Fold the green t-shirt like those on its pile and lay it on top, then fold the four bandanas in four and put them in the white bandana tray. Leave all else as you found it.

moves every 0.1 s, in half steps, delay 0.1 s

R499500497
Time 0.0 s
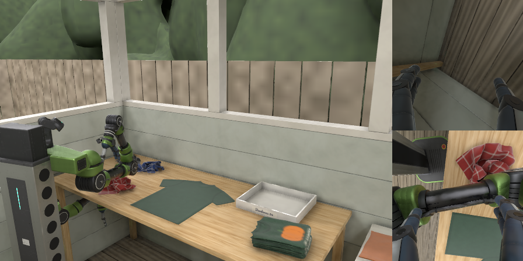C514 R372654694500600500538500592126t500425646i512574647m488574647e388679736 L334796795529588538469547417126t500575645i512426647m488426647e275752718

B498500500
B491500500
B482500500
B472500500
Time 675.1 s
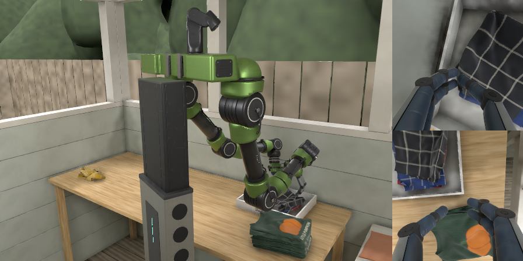C514 R612665606509599511579500439034t500474645i512525647m488525647e559637536 L619690679536592513454530417000t500509647i512493648m488494648e533620643

L522518501521510500500
L519524499519510499500
L515526497517508498500
L509532496514506499500
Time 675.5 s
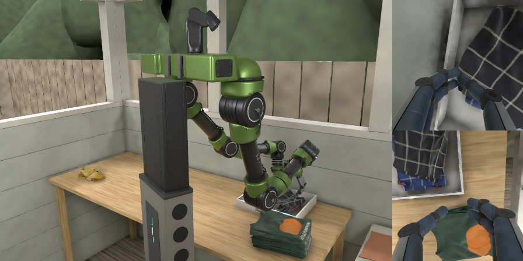C514 R612665606509599511579500439034t500474645i512525647m488525647e559637536 L623692679538590521449539423000t500509647i512493648m488494648e535619642

L506534494512506499500
L504538493509506500500
L501538494506506501500
L500528496
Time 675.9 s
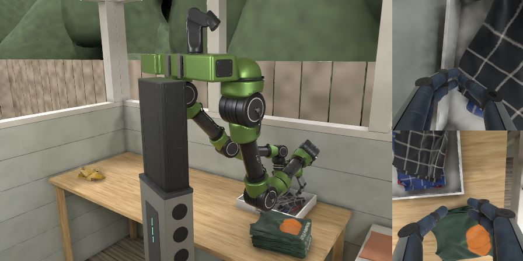C514 R612665606509599511579500439034t500474645i512525647m488525647e559637536 L624697679539589525447544428000t500509647i512493648m488494648e537619640

L499516497
hold
hold
hold
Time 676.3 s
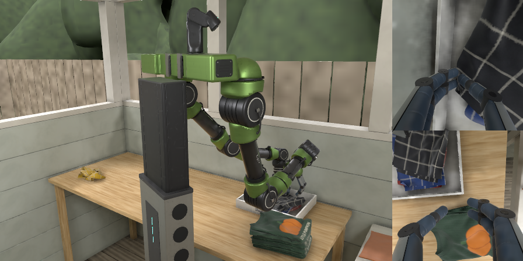C514 R612665606509599511579500439034t500474645i512525647m488525647e559637536 L625701678539588526445545429000t500509647i512493648m488494648e538618641

hold
Lt500490495i500506497m500507497
Lt500501497i500497498m500497498
L498498499t500510498i500489499m500488499
Lt500512499i500488499m500486499
Lt500511500i500489500
Li500495500
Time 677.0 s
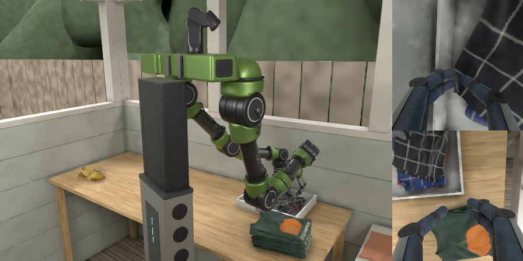C514 R612665606509599511579500439034t500474645i512525647m488525647e559637536 L625700678539588526445545429017t500518645i512484646m488484646e538618641

Lt500502500
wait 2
L499498497
hold
L497496496
L496496498
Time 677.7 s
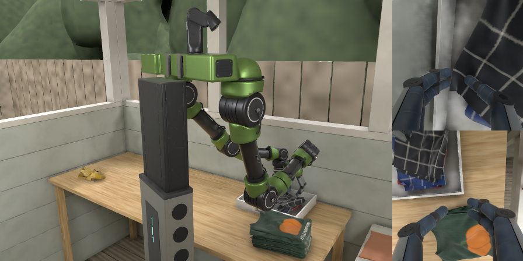C514 R612665606509599511579500439034t500474645i512525647m488525647e559637536 L625700678539588526445545429024t500521645i512480646m488480646e538618640

L496496498
L496496498
L498496499
hold
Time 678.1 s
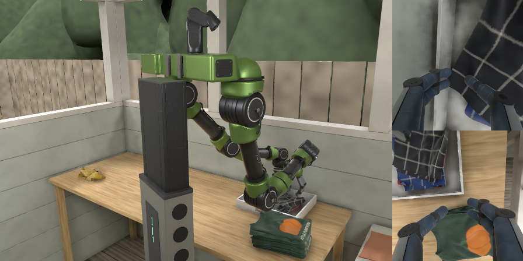C514 R612665606509599511579500439034t500474645i512525647m488525647e559637536 L624700678539588526445545429024t500521645i512480646m488480646e537618640

L498498499
hold
hold
hold
L496472498
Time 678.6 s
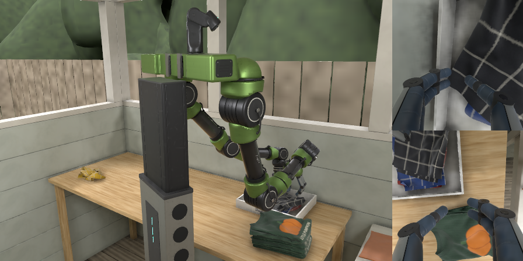C514 R612665606509599511579500439034t500474645i512525647m488525647e559637536 L624699678539588526445545429024t500521645i512480646m488480646e537619640

L494446499
L491430500500496500500
L486432501496490498500
L484440501493482496500
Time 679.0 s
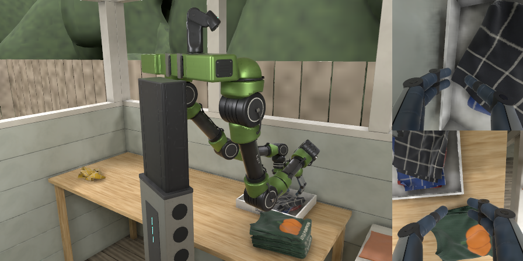C514 R612665606509599511579500439034t500474645i512525647m488525647e559637536 L623690678539588526447545428024t500521645i512480646m488480646e534621639

L479450500489474494500
L476454499487468495500
L470458497485464494500
L465460497483460493500
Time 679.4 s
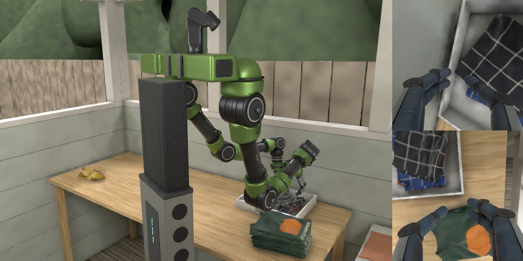C514 R612665606508599511579500439034t500474645i512525647m488525647e559637536 L621684678537589527457542420024t500521645i512480646m488480646e531624638

L459462496481458492500
L454464496481456492500
L447466497480456491500
L443466497480454491500
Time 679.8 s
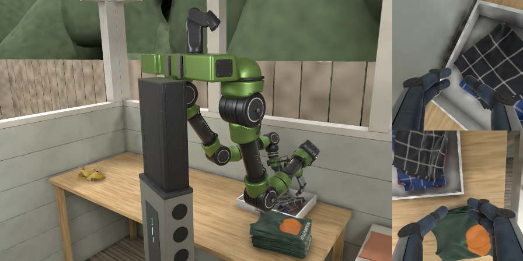C514 R612665606509599511579500439034t500474645i512525647m488525647e559637536 L615678678535590526478535409024t500521645i512480646m488480646e525628637

L439466499481454490500
L435466499481454490500
L431466502481456490500
L424466507481458490500
